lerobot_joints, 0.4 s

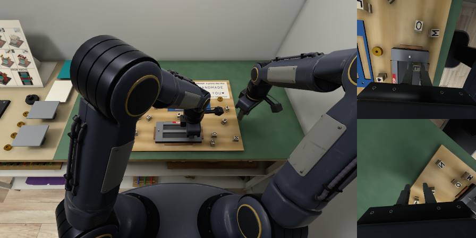R joints -5 27 -13 106 -20 47 -32, 442 -267 900, 0 0 -100, -62 78 0, 32. L joints -54 50 -20 103 0 41 130, 374 -52 867, 0 0 -100, -100 -1 0, 17. Torso joints 497. Base. Head 0 58. Camera 42 -1 1497, 54 0 -84, 0 -100 0
{"right_j1.pos": -5.3, "right_j2.pos": 26.9, "right_j3.pos": -13.3, "right_j4.pos": 105.8, "right_j5.pos": -19.5, "right_j6.pos": 47.2, "right_j7.pos": -31.8, "right_grip.pos": 29, "left_j1.pos": -54.1, "left_j2.pos": 49.8, "left_j3.pos": -20.3, "left_j4.pos": 103.4, "left_j5.pos": -0.1, "left_j6.pos": 41.5, "left_j7.pos": 129.6, "left_grip.pos": 15, "t1.pos": 496.9, "forward.pos": 0.0, "left.pos": 0.0, "turn_left.pos": 0.0, "pan.pos": 0.0, "tilt.pos": 57.5}

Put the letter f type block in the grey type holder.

{"right_j1.pos": -5.3, "right_j2.pos": 26.9, "right_j3.pos": -13.3, "right_j4.pos": 105.8, "right_j5.pos": -19.5, "right_j6.pos": 47.2, "right_j7.pos": -31.8, "right_grip.pos": 29, "left_j1.pos": -54.2, "left_j2.pos": 50.3, "left_j3.pos": -20.2, "left_j4.pos": 103.0, "left_j5.pos": 0.0, "left_j6.pos": 41.5, "left_j7.pos": 129.8, "left_grip.pos": 27, "t1.pos": 496.9, "forward.pos": 0.0, "left.pos": 0.0, "turn_left.pos": 0.0, "pan.pos": 0.0, "tilt.pos": 57.5}
